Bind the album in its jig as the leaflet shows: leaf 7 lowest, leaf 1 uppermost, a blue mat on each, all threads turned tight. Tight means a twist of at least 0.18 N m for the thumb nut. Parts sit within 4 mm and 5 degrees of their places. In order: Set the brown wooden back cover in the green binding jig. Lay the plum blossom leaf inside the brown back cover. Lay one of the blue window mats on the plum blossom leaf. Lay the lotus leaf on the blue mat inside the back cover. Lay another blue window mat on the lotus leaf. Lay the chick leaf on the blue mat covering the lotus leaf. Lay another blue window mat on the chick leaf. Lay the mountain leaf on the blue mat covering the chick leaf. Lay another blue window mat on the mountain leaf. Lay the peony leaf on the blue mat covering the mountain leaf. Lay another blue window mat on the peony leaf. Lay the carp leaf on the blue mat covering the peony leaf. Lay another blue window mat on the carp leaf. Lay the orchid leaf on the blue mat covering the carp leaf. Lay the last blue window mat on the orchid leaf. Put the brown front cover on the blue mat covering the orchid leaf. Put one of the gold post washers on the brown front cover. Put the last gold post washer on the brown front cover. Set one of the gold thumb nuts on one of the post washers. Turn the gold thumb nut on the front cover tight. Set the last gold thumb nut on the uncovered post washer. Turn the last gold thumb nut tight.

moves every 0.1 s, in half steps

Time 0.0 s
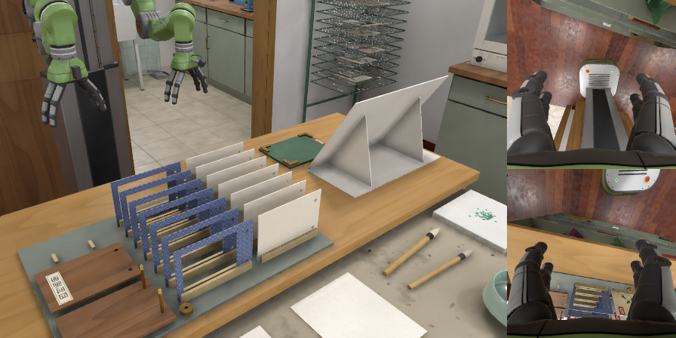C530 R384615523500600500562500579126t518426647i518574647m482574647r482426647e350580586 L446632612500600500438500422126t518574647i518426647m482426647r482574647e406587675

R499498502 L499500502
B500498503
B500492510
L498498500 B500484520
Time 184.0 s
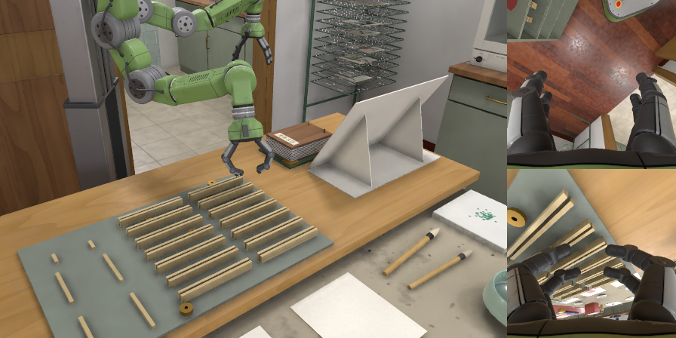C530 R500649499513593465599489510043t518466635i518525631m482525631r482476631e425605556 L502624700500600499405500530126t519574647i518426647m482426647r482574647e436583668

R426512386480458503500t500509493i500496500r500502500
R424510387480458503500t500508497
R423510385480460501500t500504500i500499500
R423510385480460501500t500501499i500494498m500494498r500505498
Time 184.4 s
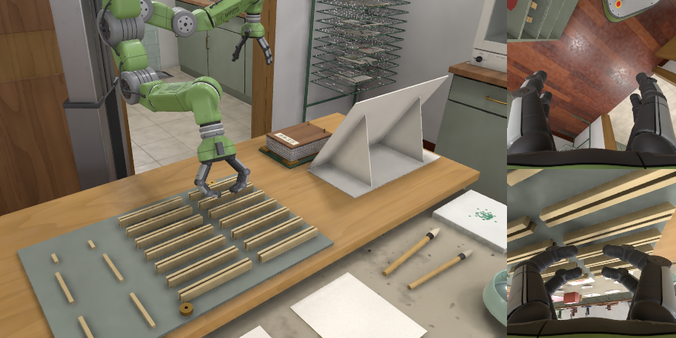C530 R485651475524588459592493539032t518475631i518522631m482522631r482478631e419607558 L502624700500600499405500530126t519574647i518426647m482426647r482574647e436583668

R426510388482462502500t500502500i500499500m500499500r500501500
R432510397482464502500t500503499i500496499m500496499r500504499
R449508422486474501500t500503500i500502501m500502501r500498501
R465504449490484500500
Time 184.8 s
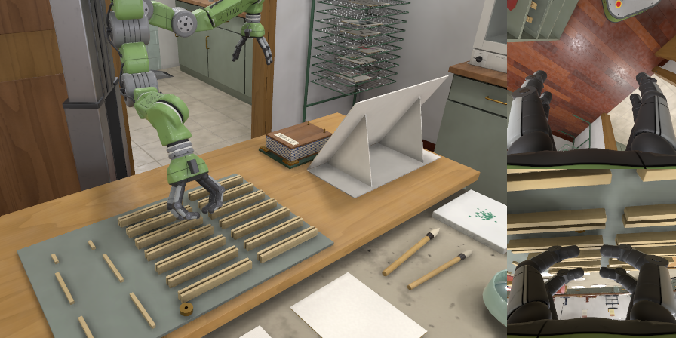C530 R473653457533584457580499559027t518478630i518520630m482520630r482480630e421608554 L502624700500600500405500530126t519574647i518426647m482426647r482574647e436583668

R484500475494492501500
R492500492
R498500500500500500500m500501500
R498498500
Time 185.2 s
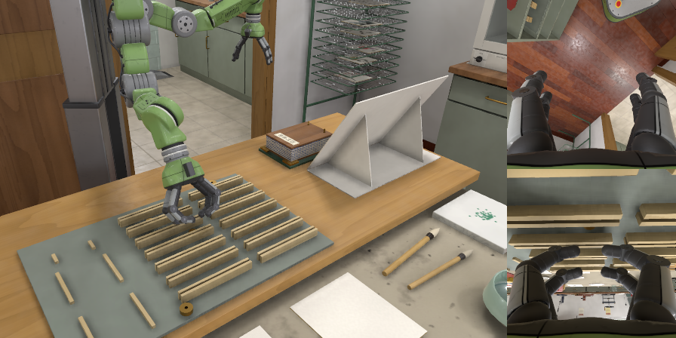C530 R472653455534584457579500561028t518478630i518522631m482522631r482478631e421608552 L502624700500600500405500530126t519574647i518426647m482426647r482574647e436583668

R498498500
R498500500
R496512501
R494526499
R494538499500502498500
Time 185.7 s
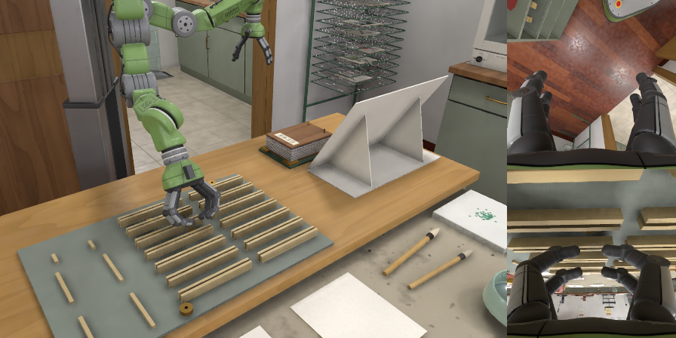C530 R472656455534584457579500561028t518478630i518522631m482522631r482478631e421609553 L502624700500600500405500530126t519574647i518426647m482426647r482574647e436583668

R496542501
R496532501
R498516499t500503500i500497500m500497500r500503500
R498506500t500505500i500495500m500495500r500505500
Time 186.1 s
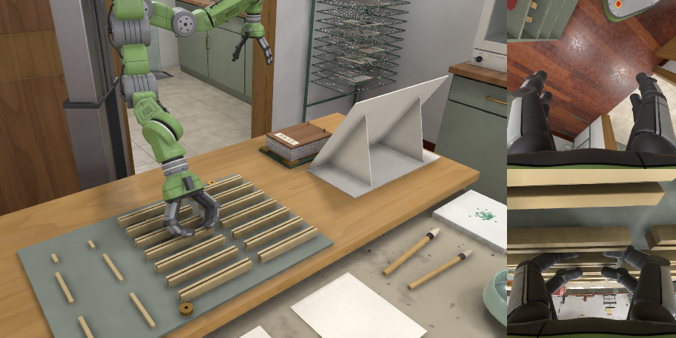C530 R472662454534583456579500561027t518479630i518521630m482521631r482479631e421609553 L502624700500600500405500530126t519574647i518426647m482426647r482574647e436583668

R497506503t500505500m500495500r500505500
Ri500495500m500495500r500505500
Rt500502500i500495500m500495500r500505500
Rt500502500m500496500
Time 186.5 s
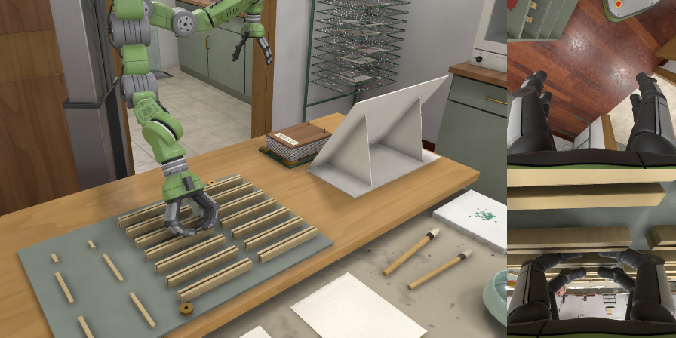C530 R472662454534583456579500561016t518483630i518515630m482515631r482485631e421609553 L502624700500600500405500530126t519574647i518426647m482426647r482574647e436583668

Rt500503500
R499504502500500500500t500503501
Rt500505498i500490496m500490495r500510495
Rt500510493i500482489m500481488r500519488
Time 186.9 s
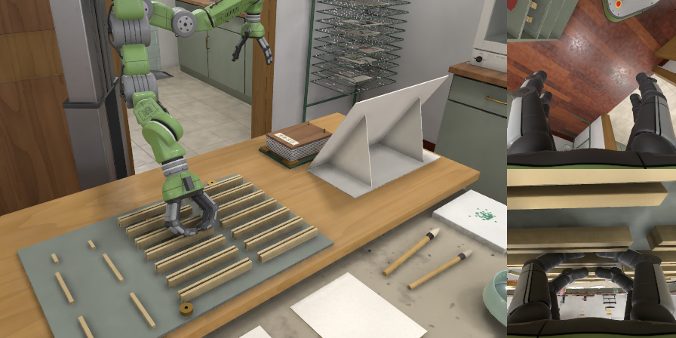C530 R472662454534583456579500561009t518487630i518511629m482511630r482489630e421609553 L502624700500600500405500530126t519574647i518426647m482426647r482574647e436583668

Rt500510494i500483490m500483490r500517490
R495502505t500508496i500489494m500491496r500510496
R495494505t500497504i500509506m500506504r500494504
R495484505i500509505m500506503
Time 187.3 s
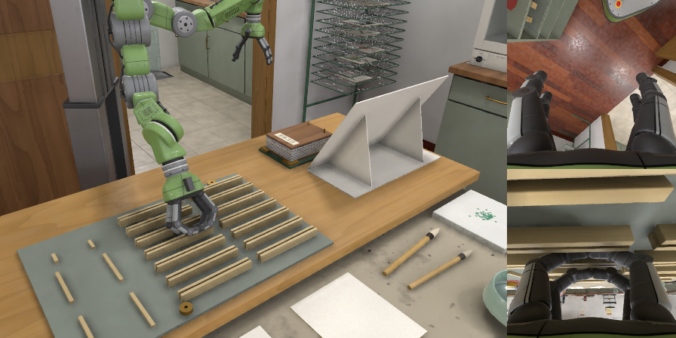C530 R472662454534583456579500561000t518491628i518504627m482507628r482494628e421609553 L502624700500600500405500530126t519574647i518426647m482426647r482574647e436583668

R497478503
Rt500498500
Rt500499500
Rr500499500
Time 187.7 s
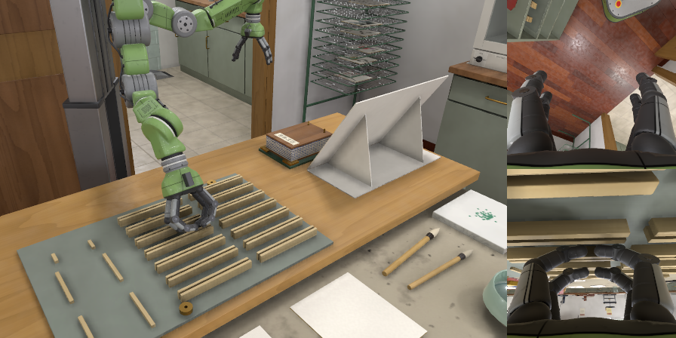C530 R471660455534583456579500561009t518487631i518512631m482512630r482488631e421609553 L502624700500600500405500530126t519574647i518426647m482426647r482574647e436583668

R498498500t500497500i500504500m500504500r500496500
R498494500t500495500i500506500m500506500r500494500
R498486500
R496474501502500501500
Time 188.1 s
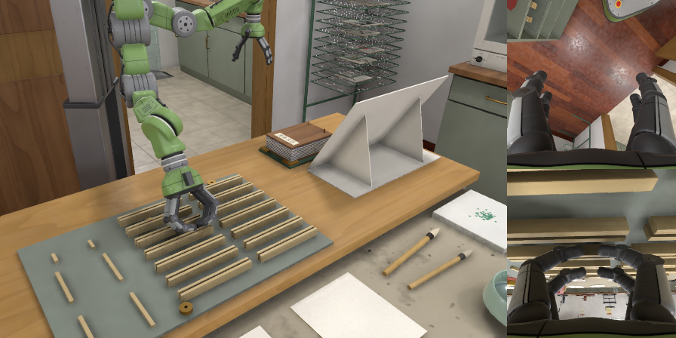C530 R472659454534583456579500561018t518483631i518517631m482517630r482483631e421609553 L502624700500600500405500530126t519574647i518426647m482426647r482574647e436583668

R496464501t500498500i500502500m500502500r500498500
R499460502505500503500t500496500i500505500m500505500r500496500
R499462502505500503500t500496500i500504500m500504500r500496500
R498470500505500503500
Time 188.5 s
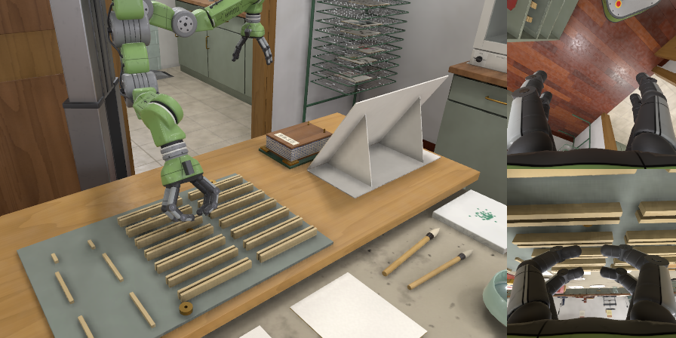C530 R471651455532585458579500561026t518479631i518521631m482521631r482479631e421608551 L502624700500600500405500530126t519574647i518426647m482426647r482574647e436583668

R498480500
R498490500
hold
hold
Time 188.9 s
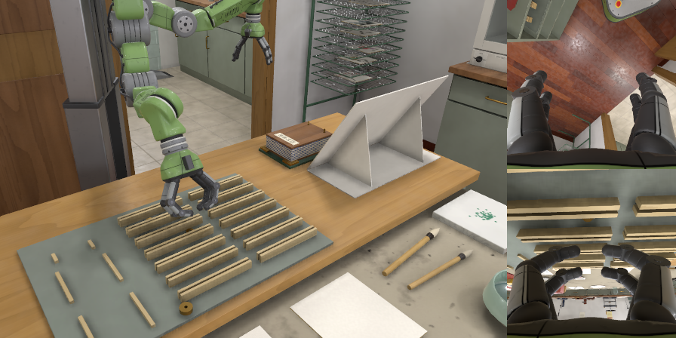C530 R471649455531586459579500561028t518478631i518522631m482522631r482478631e422607550 L502624700500600500405500530126t519574647i518426647m482426647r482574647e436583668

hold
hold
hold
R499500502
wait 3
R499498502502508500500
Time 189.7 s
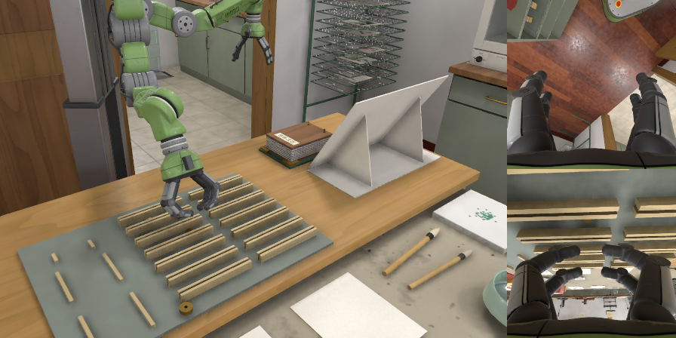C530 R471649455531586459579500561028t518478631i518522631m482522631r482478631e422607551 L502624700500600500405500530126t519574647i518426647m482426647r482574647e436583668

R497500503503518497500
R497502505507534494500
R495502505508548492500
R495502505510558491500
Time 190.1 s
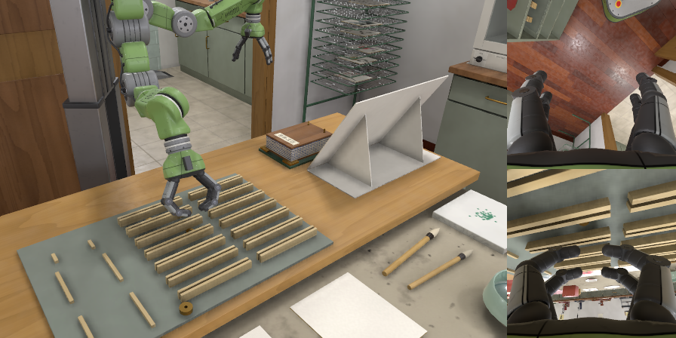C530 R471649456525587457591495541028t518478631i518522631m482522631r482478631e422607551 L502624700500600500405500530126t519574647i518426647m482426647r482574647e436583668

R494502508512560489500
R494504508512562489500
R493506506512562489500
R495504505512562489500
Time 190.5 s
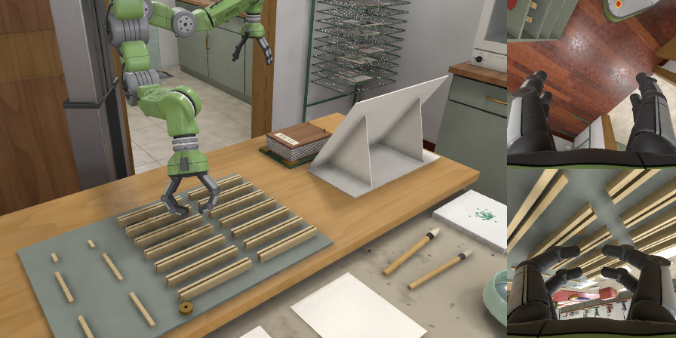C530 R469650457512589456599486498028t518478631i518522631m482522631r482478631e423606550 L502624700500600500405500530126t519574647i518426647m482426647r482574647e436583668

R495504505512562489500
R495502505512564489500
R495502505511564487500
R493504506511562487500
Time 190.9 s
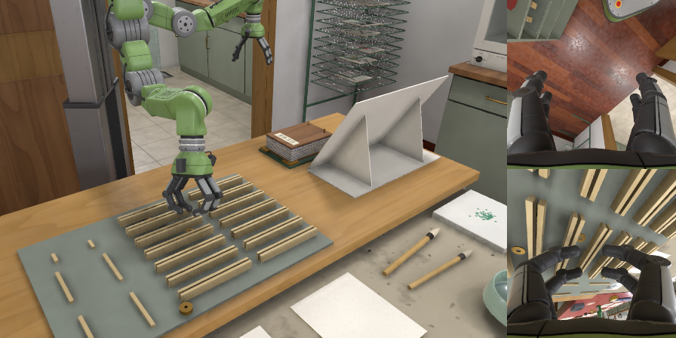C530 R468652458500592461586480453028t518478631i518522631m482522631r482478631e426604547 L502624700500600500405500530126t519574647i518426647m482426647r482574647e436583668

R493504504511562487500
R493504506509564487500
R493504506510564489500
R495504505509562487500
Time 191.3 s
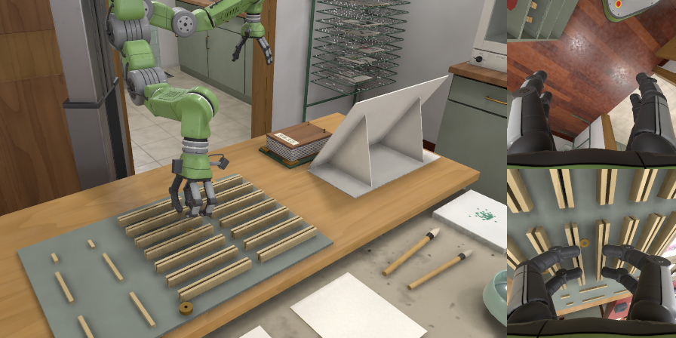C530 R467653460492595470555479419028t518478631i518522631m482522631r482478631e429602542 L502624700500600500405500530126t519574647i518426647m482426647r482574647e436583668

R493502504509562487500
R493502504509562487500
R493502504509564487500
R493504506509564487500
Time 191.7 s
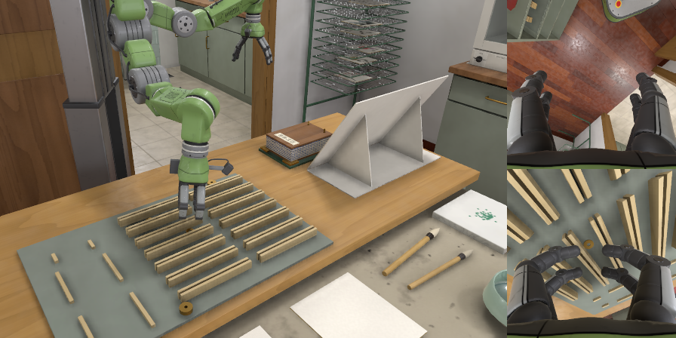C530 R466654461489597480512482402028t518478631i518522631m482522631r482478631e432599538 L502624700500600500405500530126t519574647i518426647m482426647r482574647e436583668

R491504506509562487500e504494483
R491504504507562488500e502496483
R491504504507562488500
R491504506507564488500
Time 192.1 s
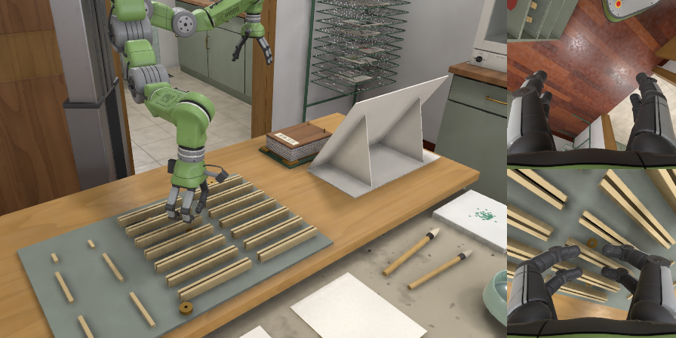C530 R465655462491599491466489407028t518478631i518522631m482522631r482478631e432598534 L502624700500600500405500530126t519574647i518426647m482426647r482574647e436583668

R491504506507562488500
R493504506505560488500
R493502506505556488500
R493502506504542491500
